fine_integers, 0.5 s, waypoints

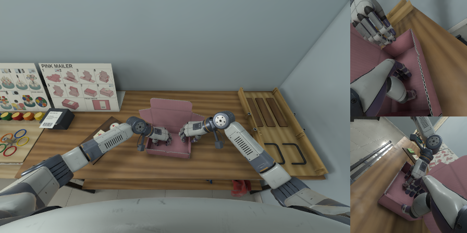R 436 -69 880, 2 11 -99, 10 99 11, 29, tips 15 25 124, 21 69 125, 4 69 125, -13 69 122, -28 71 109. L 454 71 798, 0 1 -100, -13 99 1, 38, tips 15 -20 125, 21 -72 126, 4 -74 125, -12 -74 121, -28 -76 110. Base. Head 0 54. Camera 119 1 1527, 58 0 -81, 0 -100 0
43639,-6912,87980,1560,31215,1793,2863,1501,2517,12445,2109,6883,12525,389,6878,12531,-1267,6890,12164,-2770,7143,10928,45388,7125,79792,2037,-31335,-188,3754,1487,-2019,12458,2071,-7195,12554,409,-7350,12548,-1218,-7377,12119,-2770,-7607,10959,0,0,0,-14,9506

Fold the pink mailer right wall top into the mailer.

44347,-5007,89049,1483,30266,7287,2866,1565,2532,12359,2107,6946,12534,389,6872,12534,-1263,6835,12163,-2768,7102,10927,45510,7473,78720,2064,-31308,-572,4119,1497,-1936,12483,1971,-7895,12654,405,-7527,12672,-1215,-7383,12115,-2777,-7623,10959,-3,29,-1,-41,9499
